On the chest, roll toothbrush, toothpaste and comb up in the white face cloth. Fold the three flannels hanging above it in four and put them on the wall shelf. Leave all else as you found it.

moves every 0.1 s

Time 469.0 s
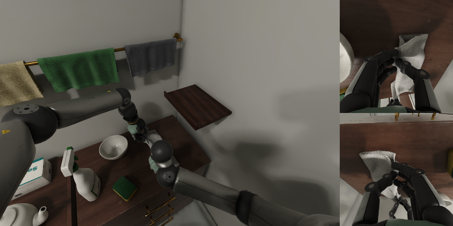C542 R491659333491595528415507448001t500492646i523498645m500512649r477498645e568631281 L465659376517598509586481547002t500507643i523496645m500488647r477496644e419562309 E492542

hold
hold
hold
hold
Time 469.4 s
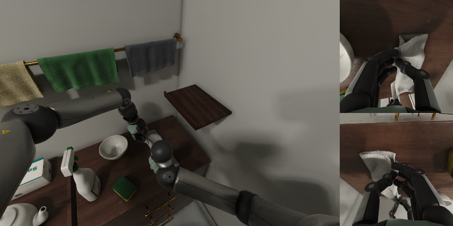C542 R491659333491595528415507448001t500492646i523498645m500512649r477498645e568631281 L465659376517598509586481547002t500507643i523496645m500488647r477496644e419562309 E492542

hold
hold
hold
hold
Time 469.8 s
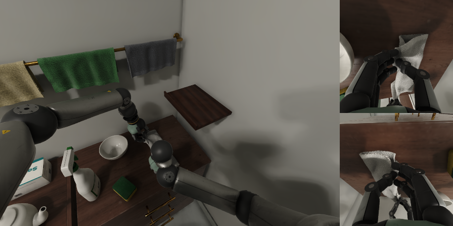C542 R491659333491595528415507448001t500492646i523498645m500512649r477498645e568631281 L465659376517598509586481547002t500507643i523496645m500488647r477496644e419562309 E492542

hold
hold
hold
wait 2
R501497499500500501500 L501497499
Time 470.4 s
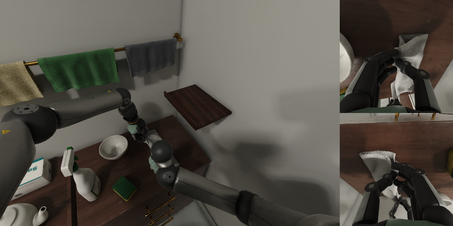C542 R491659333491595528415507448001t500492646i523498645m500512649r477498645e568631281 L465659376517598509586481547002t500507643i523496645m500488647r477496644e419562309 E492542

R501495500 L502495500500500501500
R502494500501500501500 L504493500
R502492501e501498505 L504492500500500501500m500508497
R503491501501500501500e501498505 L504491500
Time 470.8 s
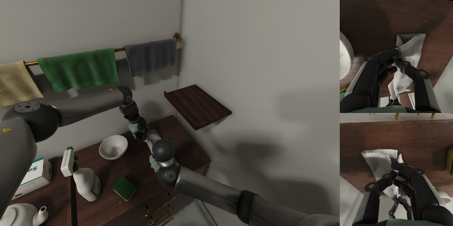C542 R492657334489595529415506448001t500492646i523498645m500512649r477498645e569631282 L467657377516598509586482547002t500507643i523496645m500488647r477496644e421560309 E492542

R503490501e501498503 L505490501499500501500
R503491501501500501500e500499502 L505491501
R502492501e500499502 L505492500500500501500
R502493501501500501500e499499501 L503493500
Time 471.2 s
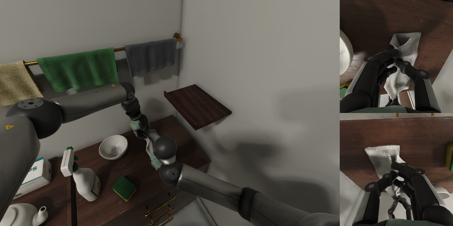C542 R493653334488595530415506448001t500492646i523498645m500512649r477498645e570630284 L469653378515599508587483547001t500507643i523496645m500488647r477496644e423558310 E492542

R501495500e499500500 L502494500500500501500
R501497499e498501500
Re498501500
R500499500
